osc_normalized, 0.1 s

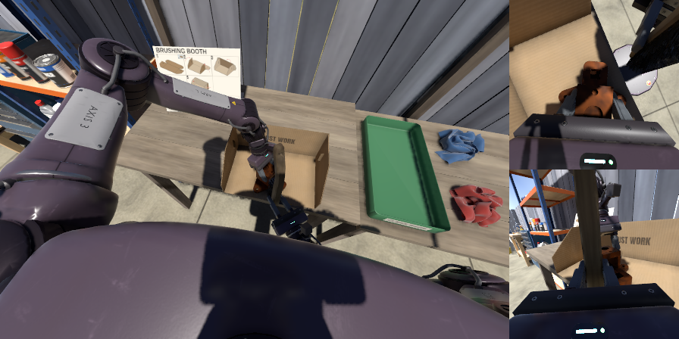R 347 -17 101, 79 61 0, 61 -79 0, 29. L 457 16 70, -21 -36 -91, -86 50 0, 56. Base. Camera 123 13 677, 49 9 -87, 19 -98 0

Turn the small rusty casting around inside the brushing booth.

[0.000, 0.000, 0.000, 0.000, 0.000, 0.000, 1.00, -0.001, 0.003, 0.002, 0.002, -0.002, -0.164, 0.16, 0.000, 0.000, 0.000]
